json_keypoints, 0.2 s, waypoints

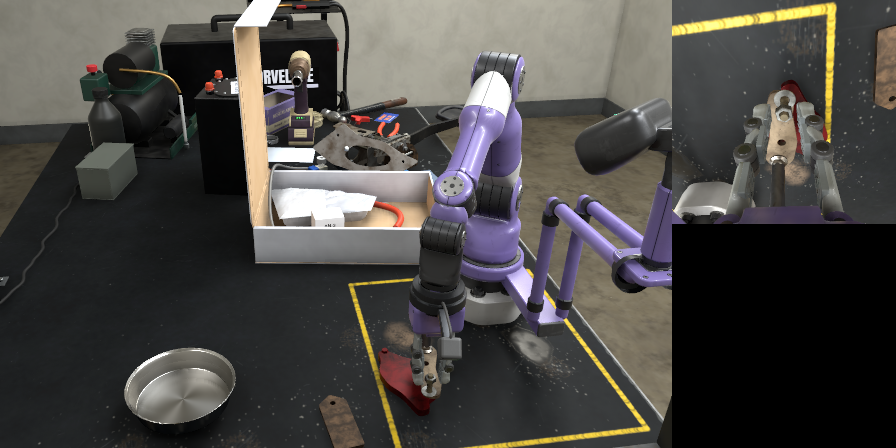R 168 254 79, -1 0 -100, 100 -7 -1, 22. Camera 385 883 658, -12 -87 -48, -99 14 0
{"arm": {"points": [168.3, 254.1, 198.6, 146.9, 255.4, 78.7, 188.5, 252.5, 78.5]}}

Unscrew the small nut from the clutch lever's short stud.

{"arm": {"points": [167.4, 254.1, 198.5, 153.1, 258.4, 78.5, 182.4, 249.3, 78.6]}}
